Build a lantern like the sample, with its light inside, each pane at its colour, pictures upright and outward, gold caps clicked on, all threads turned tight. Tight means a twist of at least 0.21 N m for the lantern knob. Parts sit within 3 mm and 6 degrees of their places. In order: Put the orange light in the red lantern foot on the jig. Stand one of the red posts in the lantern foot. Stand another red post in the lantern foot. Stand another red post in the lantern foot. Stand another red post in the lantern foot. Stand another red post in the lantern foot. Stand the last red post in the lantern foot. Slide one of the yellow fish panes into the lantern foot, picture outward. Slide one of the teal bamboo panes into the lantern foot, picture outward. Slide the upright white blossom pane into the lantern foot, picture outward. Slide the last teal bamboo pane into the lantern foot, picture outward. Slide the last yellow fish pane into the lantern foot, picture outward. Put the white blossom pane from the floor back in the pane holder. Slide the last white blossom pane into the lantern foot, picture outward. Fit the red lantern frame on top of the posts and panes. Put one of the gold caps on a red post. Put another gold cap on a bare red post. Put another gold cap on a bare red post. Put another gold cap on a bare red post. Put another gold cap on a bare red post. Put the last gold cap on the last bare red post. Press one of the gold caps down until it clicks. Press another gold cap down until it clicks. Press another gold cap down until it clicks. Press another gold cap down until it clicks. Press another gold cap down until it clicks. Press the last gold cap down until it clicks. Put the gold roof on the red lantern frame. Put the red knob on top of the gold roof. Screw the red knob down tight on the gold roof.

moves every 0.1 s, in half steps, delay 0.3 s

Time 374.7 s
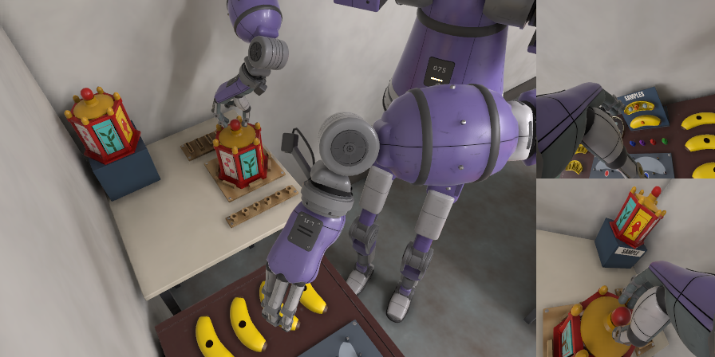C549 R461665441500600500402500519036t514520624i524571625m506572625r490542560e477579500 L495632311500600500558500581096t515512623i521394624m504394625r487393622e585581335

hold
hold
R500500500500496500500t500502500i500498500m500497500
Rt500508500i500493500m500495500
Rt500510500i500496500m500495500
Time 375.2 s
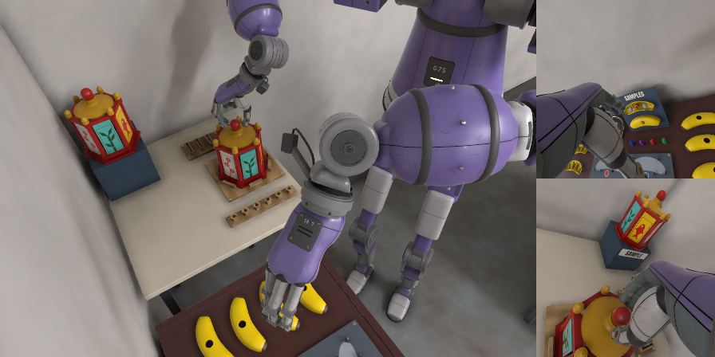C549 R461665441500600500401500517037t515520624i524572625m506573625r490540566e477577500 L495632311500600500558500581096t515512623i521394624m504394625r487393622e585581335

R500502500500498500500t500504500i500496500m500495500
Rt500498500i500496500m500495500
R500500500500506500500t501510497i499496499m500496498r500500499
R498500499500540500500t503526491i498489497m500490495r500500497
R497502501498574499500t505539482i497483493m499483491
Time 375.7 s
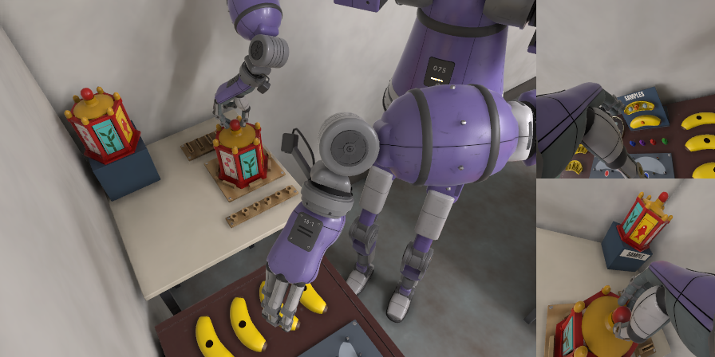C549 R461665441500600500401500514025t515527624i524567625m506566625r490540566e477576500 L495632311500600500558500581096t515512623i521394624m504394625r487393622e585581335

R499502502500590500500t506538482i497482493m499482491r500500497
R501502503500588500500t510537483i497482493m499481491r500500497e508626464
R504502502501576498500t514535485i498484495e491552455
R502502501503564499500t517531487i498488495m499482492r500500497e475496455
R501502503502554501500t518528490i498491497m499486495r500501497e475476461
